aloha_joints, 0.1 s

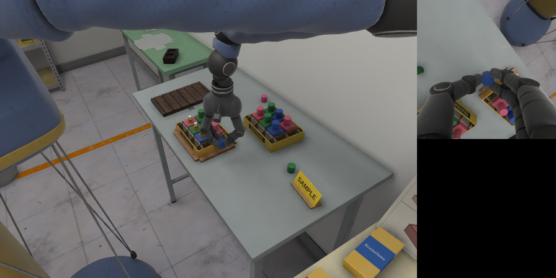R joints 86 49 -114 124 -66 -15 42, 545 -238 122, -3 5 -100, -49 87 6, 11, tips 0 -18 176, 15 15 178, -15 16 177. Torso joints 882. Base. Camera 39 -762 748, 50 58 -65, 71 -70 -8
[1.493, 0.860, -1.992, 2.159, -1.149, -0.265, 0.730, 0.08, 0.000, -0.018, 0.176, 0.015, 0.015, 0.178, -0.015, 0.016, 0.177, 0.882, 0.000, 0.000, 0.000]

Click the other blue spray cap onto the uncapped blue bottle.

[1.477, 0.760, -1.959, 2.131, -1.167, -0.260, 0.808, 0.00, 0.000, 0.005, 0.165, 0.015, -0.004, 0.169, -0.015, -0.001, 0.170, 0.882, 0.000, 0.000, 0.000]
